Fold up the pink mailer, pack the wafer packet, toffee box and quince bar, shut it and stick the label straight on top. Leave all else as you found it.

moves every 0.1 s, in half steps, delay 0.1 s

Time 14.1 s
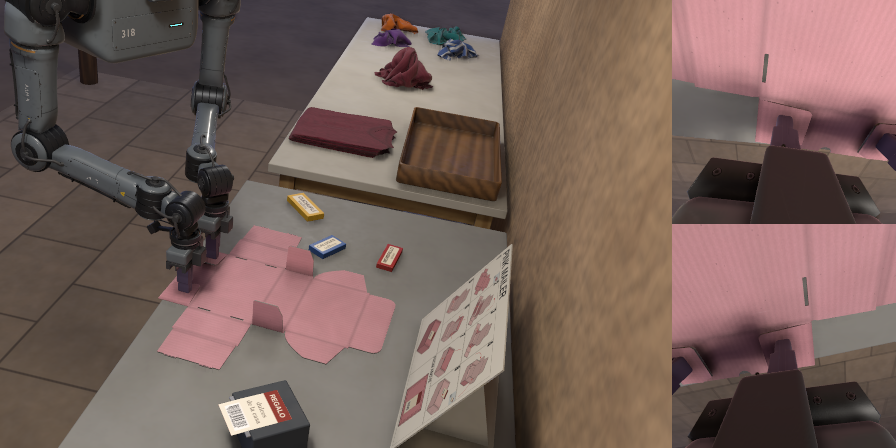C531 R440745576500600500473500404000e354677601 L450745614497600501473500404000e434677699

R502422499500500504500 L497430499504500512500
R505412497 L502420499505500513500
R544428477502500504500 L530426498505500513500
R585456455502500504540 L563440496504500512540
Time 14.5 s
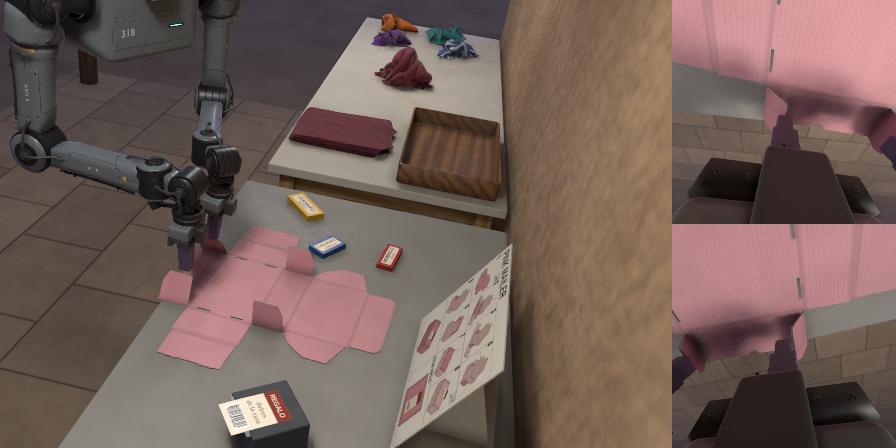C531 R443730574497600501473500404000e358677599 L452731614489599503473500404000e437677698

R614480442502500504540 L595466491504500512540
R622498440500500504540 L610490490505500513540
R618506440499500503540 L609502492505500513540
R613506443501500502540 L605504493504500512531
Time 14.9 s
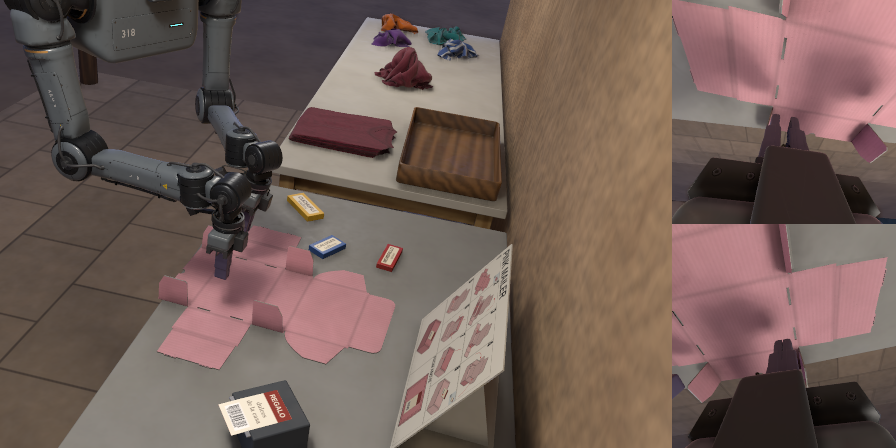C531 R469728561494600501473500404015e386673590 L475727612479598506473500404028e441677685

R598506451501500502529 L592502495504500512500
R582504459 L579502495504500512500
R562504467501500502500 L559502496504500512500
R544504477 L541500497503500510500
